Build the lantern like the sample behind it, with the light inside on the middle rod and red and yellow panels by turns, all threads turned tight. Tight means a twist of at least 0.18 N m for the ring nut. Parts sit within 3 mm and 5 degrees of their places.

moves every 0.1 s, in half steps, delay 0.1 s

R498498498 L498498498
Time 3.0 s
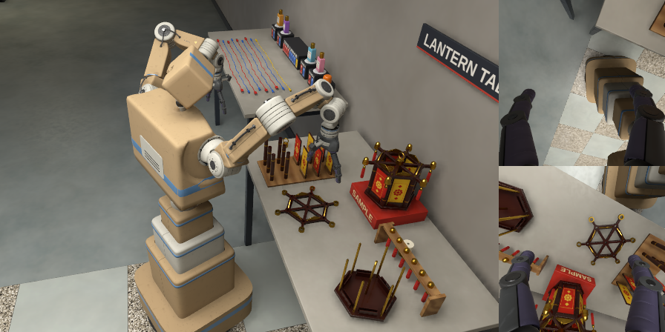C538 R569719529500600500441500581126t500426646i500574647e520650501 L464744682500600500559500419126t500575646i500426647e411662690

R498494500 L498496498
R496488501e503492504 L498490498e505500505
R496480499e502484502 L498480500e504496509
R498474498e502476502 L496474501e504488507
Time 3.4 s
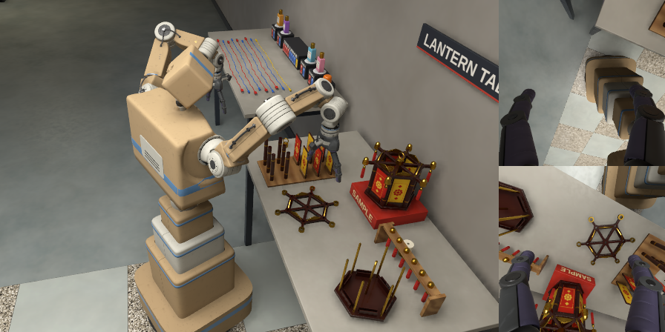C538 R569718529500600500441500581126t500426646i500574647e520649502 L464743682500600500559500419126t500575646i500426647e411662690

R498466498e503470504 L496468501e506480507
R498458500e503462505 L498458498e505472505
R496452501e502458508 L498452498e505468505
R496446501e498454511 L498446498e504464501
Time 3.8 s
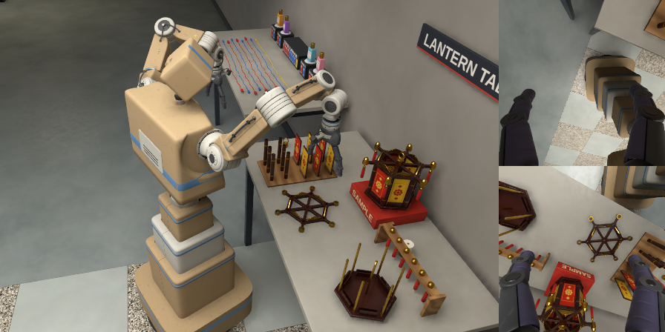C538 R569711529500600500441500581126t500426646i500574647e520643501 L464736682500600500559500419126t500575646i500426647e411658691

R498446498e500454510 L498446500e504462501
R498450498e504458507 L498452500e505464503
R498454498e503458504 L498456500e505464503
R498452500e503456504 L498454498e505462503
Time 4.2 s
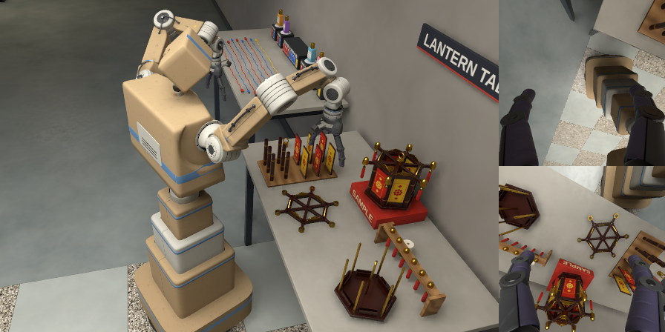C538 R569700529500600500441500581126t500426646i500574647e520633503 L464725682500600500559500419126t500575646i500426647e411650692

R496452499e503454504 L496452499e505460503
R496452499e503456504 L498452498e505462503
R498452498e503458505 L498454498e504462501
R498456500e503458505 L498456498e504462501
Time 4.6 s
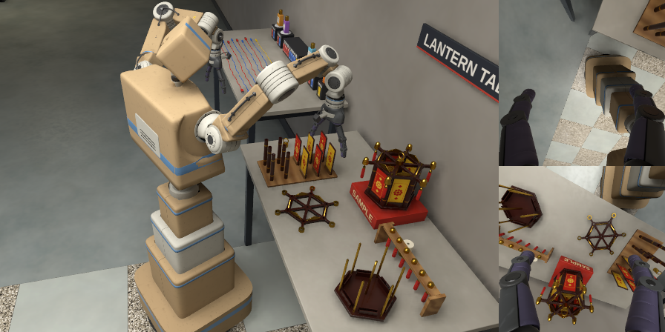C538 R569690529500600500441500581126t500426646i500574647e519624502 L464716682500600500559500419126t500575646i500426647e412642692

R498454500e503456505 L498452498e504460501
R496454501e503456504 L498454500e504460501
R496452499e503456504 L498454500e504458499
R498456498e503458504 L496456499e504458499
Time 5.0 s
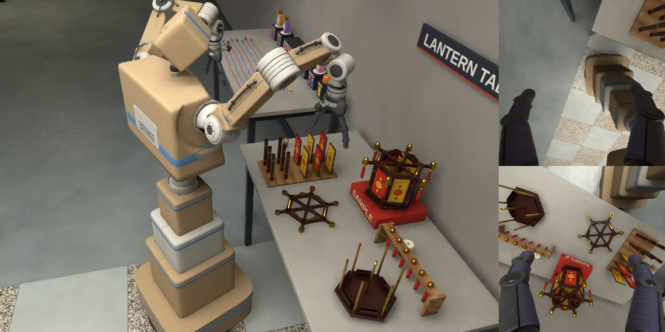C538 R569681529500600500441500581126t500426646i500574647e520614503 L464706682500600500559500419126t500575646i500426647e412633693

R498452498e503456505 L498452498e502456500
R498454500e503456505 L498454498e504456499
R496452501e503456505 L498454498e504456499
R496450499e503456505 L496452499e502454500
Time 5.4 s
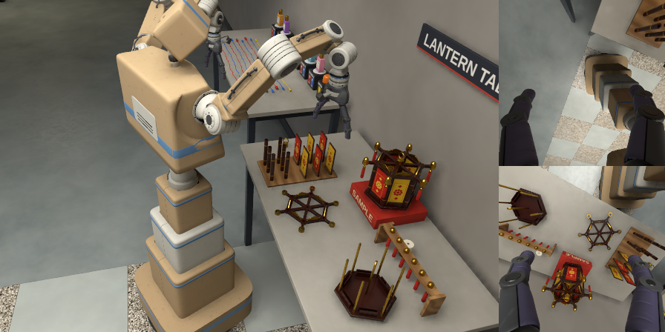C538 R569672529500600500441500581126t500426646i500574647e520605503 L464697682500600500559500419126t500575646i500426647e412624693

R496452499e503458505 L496452501e502456500
R498454500e503456505 L498454500e504456499
R498456500e503456505 L498456498e504458499
R498454498e503458505 L498454498e504456499
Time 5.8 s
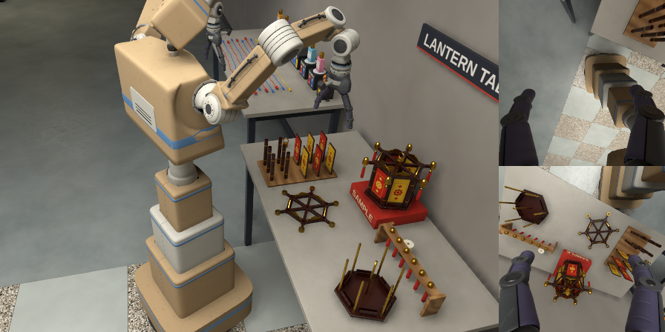C538 R569663529500600500441500581126t500426646i500574647e520596503 L464688682500600500559500419126t500575646i500426647e412615693

R496452499e503456505 L498452498e502456500
R496454499e503458504 L496456499e504458499
R496454499e503458505 L496456499e502458500
R496456499e503458505 L496456501e504458499
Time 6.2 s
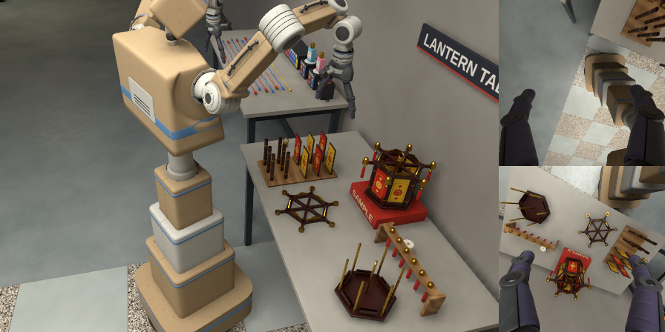C538 R569654529500600500441500581126t500426646i500574647e520587503 L464679682500600500559500419126t500575646i500426647e412606693

R496454501e503458505 L498454500e504458499
R498454500e503458505 L498456498e504458499
R498456498e503456505 L498456498e504458499
R496464499e504460501 L496462499e504462501
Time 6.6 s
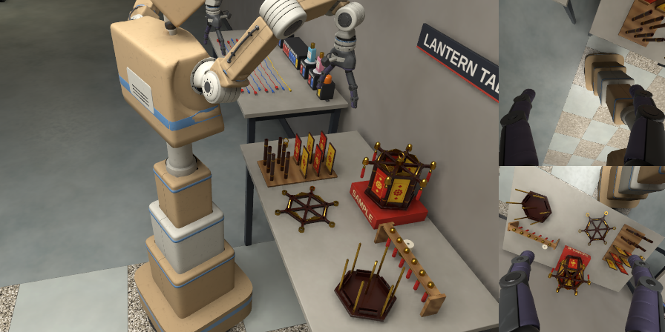C538 R569645529500600500441500581126t500426646i500574647e520578503 L464670682500600500559500419126t500575646i500426647e412597693

R496470499e507466496 L496470499e505466503
R496478499e508476498 L498478498e505476503
R496486499 L498486498
hold
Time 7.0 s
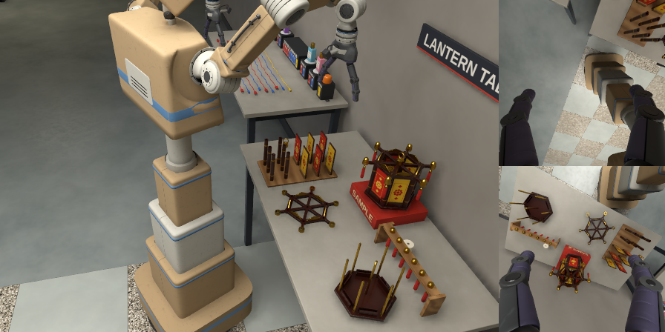C538 R569640529500600500441500581126t500426646i500574647e520571501 L464664682500600500559500419126t500575646i500426647e412590693

R498494500
hold
R496496499
hold
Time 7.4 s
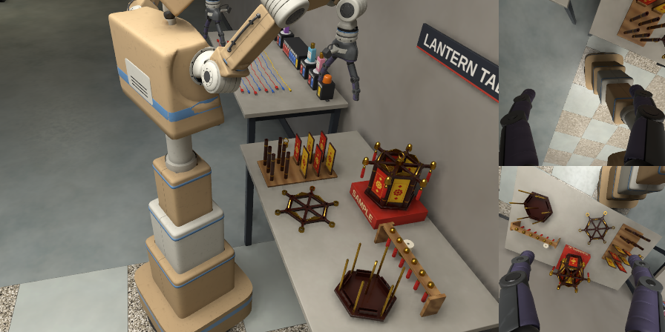C538 R569639529500600500441500581126t500426646i500574647e520570502 L464664682500600500559500419126t500575646i500426647e412589693

hold
R499496496502500498500
R501496487504498497500
R505498476505496495500e494500479
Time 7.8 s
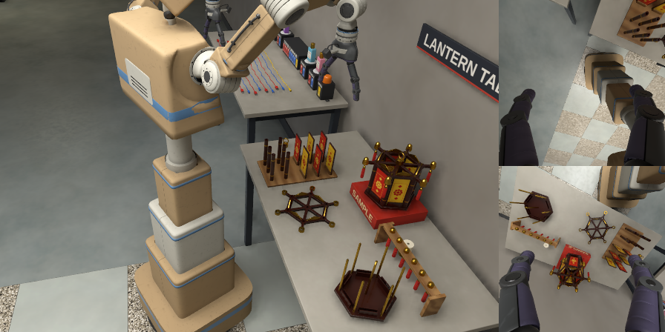C538 R569639529501600501441500581126t500426646i500574647e520571501 L464664682500600500559500419126t500575646i500426647e412589693

R510500469509494492500e487502468
R515504462512492489500e483506457
R516510458516488487500e478514445
R516514458519486484500e474520434
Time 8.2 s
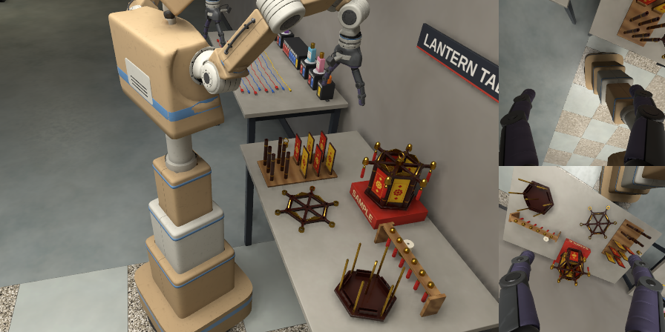C538 R572640522506600508437498577126t500426646i500574647e517571494 L464664682500600500559500419126t500575646i500426647e412589693

R513522463523484483500e475528428
R511530473527482482500e474538424
R508536490530478479500e476550423
R504540511536474478500e478562423
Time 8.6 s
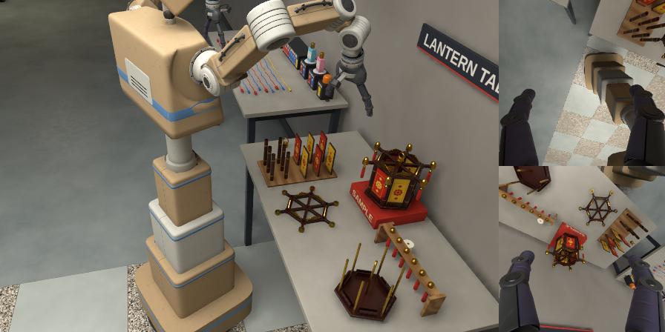C538 R576646516516595527427493568126t500426646i500574647e511577478 L464664682500600500559500419126t500575646i500426647e412589693

R499544535543476479500e484576426
R494560550546486486500e500596431
R489596555544508507500e525620442
R479638557534528536500e552634465
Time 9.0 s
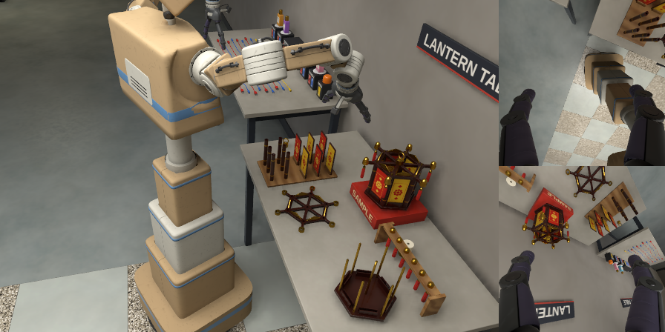C538 R577658524521580556418483555126t500426646i500574647e508593463 L464664682500600500559500419126t500575646i500426647e412589693

R463660567520534555500e568636492
R442662586507528562500e580630522
R425646601496518558500e583612546
R408632609484510552500e585600566
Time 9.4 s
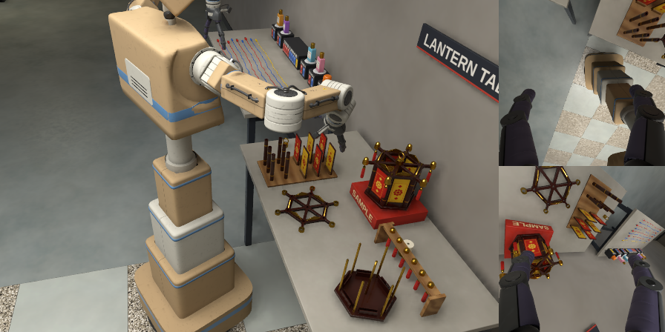C538 R568691540503577563444449565126t500426646i500574647e520620460 L465664682500600500559500419126t500575646i500426647e412589693

R402612600476502542500e583580583
R404592589469494529500e577556596
R413576573465490518500e576536611
R427562552463488508500e564518611
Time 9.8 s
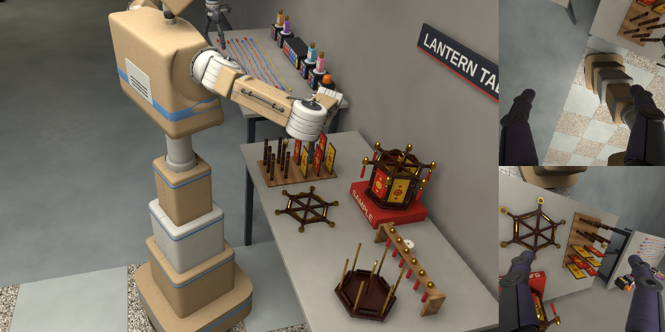C538 R549714560481585549459448575126t500426646i500574647e537637476 L464664682500600500559500419126t500575646i500426647e412589693

R444550534461486498500e554504613
R463538518461486490500e543494608
R479526508466488483500e533482599
R496516499469490478500e523480591
